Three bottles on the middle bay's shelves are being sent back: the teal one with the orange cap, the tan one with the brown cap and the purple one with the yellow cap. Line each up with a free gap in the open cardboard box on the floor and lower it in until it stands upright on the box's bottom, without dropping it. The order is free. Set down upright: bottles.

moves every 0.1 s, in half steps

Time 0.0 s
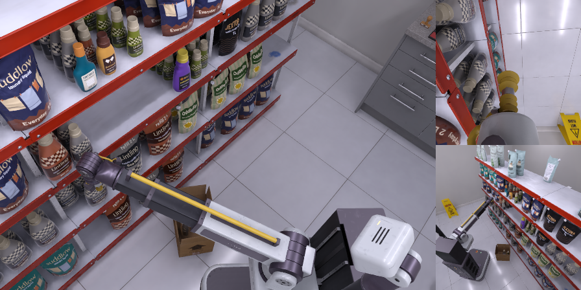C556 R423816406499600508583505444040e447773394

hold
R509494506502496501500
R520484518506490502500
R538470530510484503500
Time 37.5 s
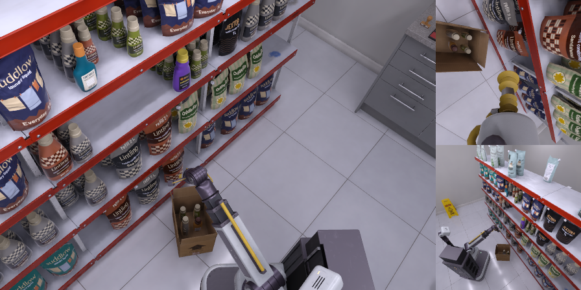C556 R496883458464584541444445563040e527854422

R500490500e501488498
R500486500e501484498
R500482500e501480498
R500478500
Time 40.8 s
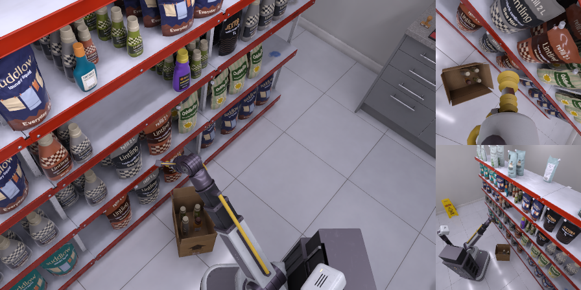C556 R480837449448574543480441578040e519819416

R448400486500512531500
R449402489502512532500
R446404492504512534500
R444402494506512534500
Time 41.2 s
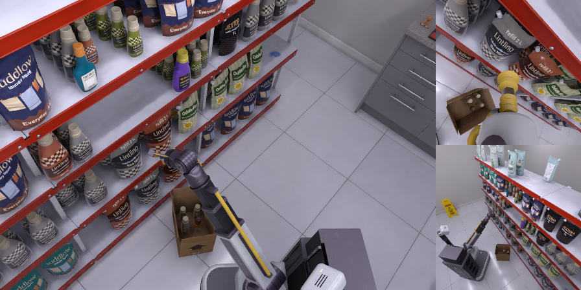C556 R468816446436559549502437578040e514806412

R444404494506510534500
R443402496505510536500
R443406498507510537500
R440406499509510537500
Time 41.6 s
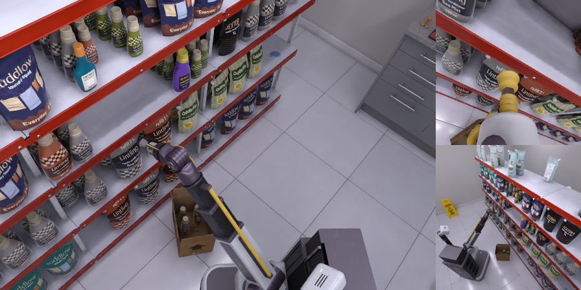C556 R456796446428539557524437574040e507796409

R441406497509510535500
R440408499509510535500
R442412500509508535500
R449422499508506531500
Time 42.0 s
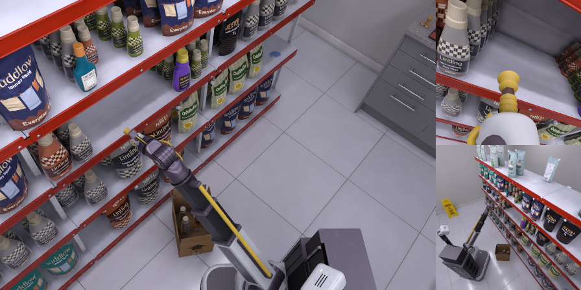C556 R444777445424517563544441568040e497788406

R463440499506506524500
R473458499504504517500
R487480501502502509500
hold
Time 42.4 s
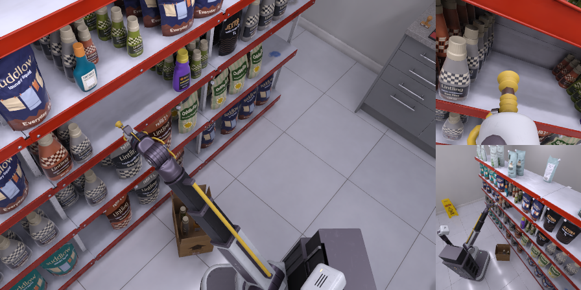C556 R439770445425508565551445566040e491784405

R500500500
R500500500
hold
R500498500
R500488500e499488498
R500476500e500476500
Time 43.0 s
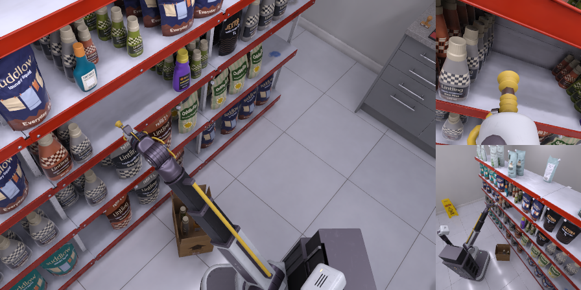C556 R439769445425508565551445565040e491783405

R500464500e500464500
R500454500e498456499
R500444500e498446499
R500446500e499446498
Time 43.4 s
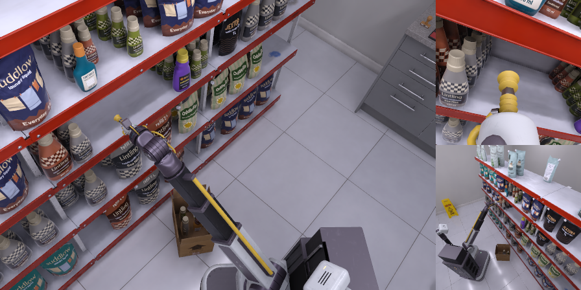C556 R439759445425508565551445565040e491773405

R500450500e499450498
R500456500e500456500
R500456500e500456500
R500456500e500456500
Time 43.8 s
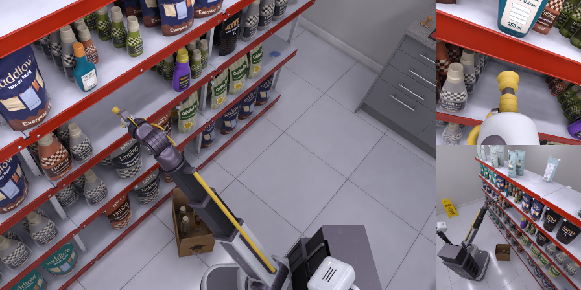C556 R439749445425508565551445566040e491763405

R500458500e500458500
R500458500e500458500
R500456500e500456500
R500454500e498456499
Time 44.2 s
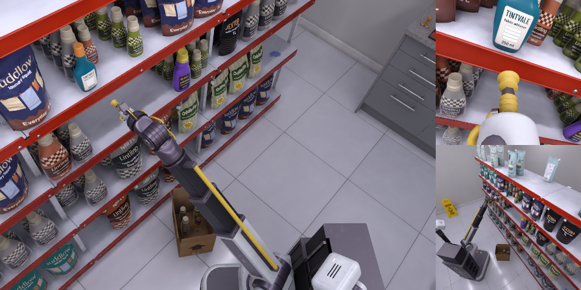C556 R439740445425508565551445566040e491754405

R500460500e500460500
R500464500e500464500
R500464500e500464500
R500464500e500464500
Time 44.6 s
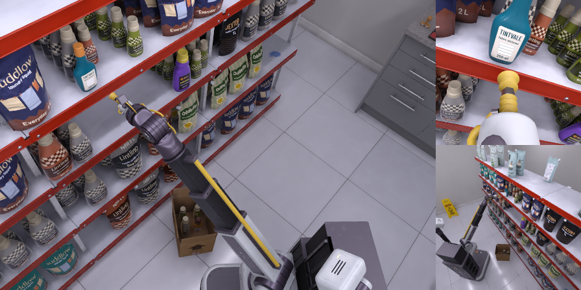C556 R439732445425508565551445566040e491746405

R500470500e500470500
R500482500e500480500
R500492500
hold
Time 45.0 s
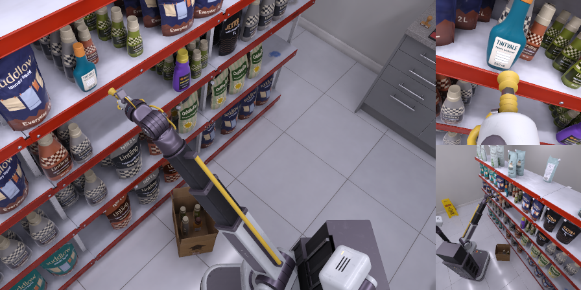C556 R439727445425508565551445566040e491741405

hold
hold
hold
R484500512
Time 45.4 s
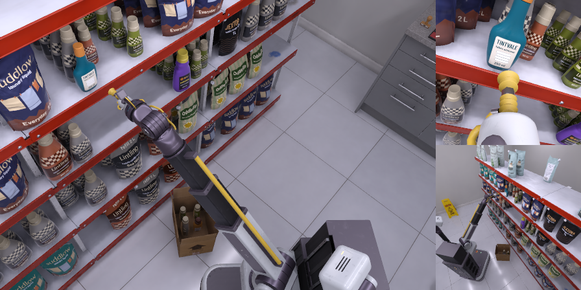C556 R439727445425508565551445566040e491742405

R468500529
R446500550499498502500
R433502561499498502460
R430502562
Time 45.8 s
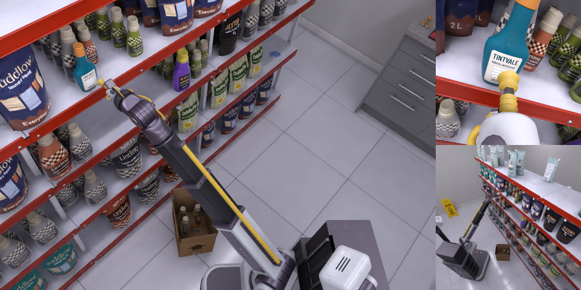C556 R428728456424507565551445566040e482741414

R436502556
R455498540
R470500527
R481498516
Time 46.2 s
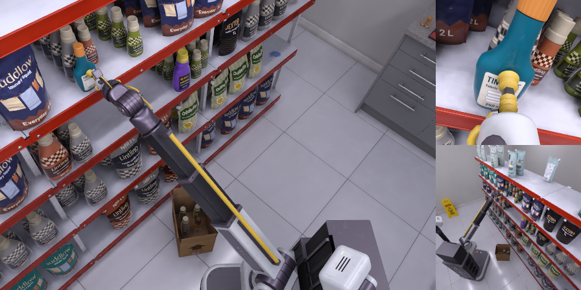C556 R419728464424507565551445566000e472741422

R487498511
R492500506
hold
hold
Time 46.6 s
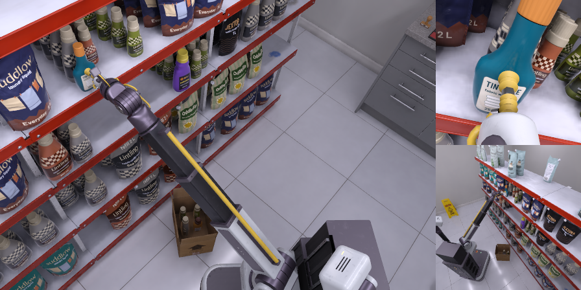C556 R417728465424507565551445566000e470740424

R505488495
R514476487
R534476472500498500500
R550488459
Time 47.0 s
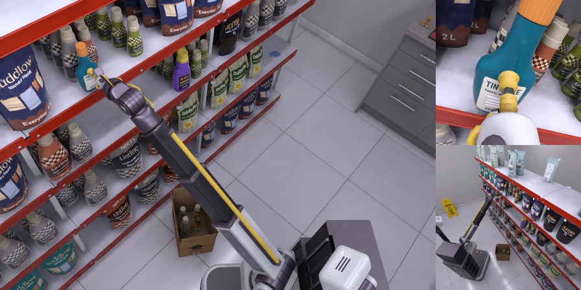C556 R422724461424508564551445567000e473737421

R566496445
R576498437
R579506442
R571518458
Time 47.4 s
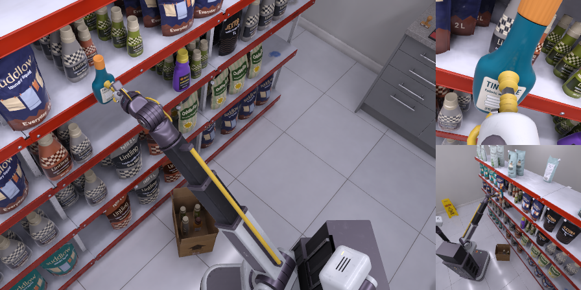C556 R437725449424508564550445567000e487739410

R562540485500498500500
R554558508500496500500
R548574529500494500500
R548582537500494500500
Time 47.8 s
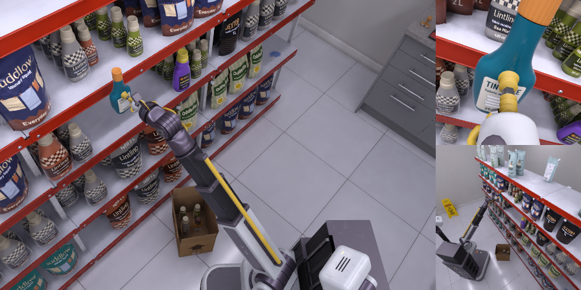C556 R449738451421508561548445568000e500750410

R546582539500494500500
R541572533
R531556525500496500500
R520538518
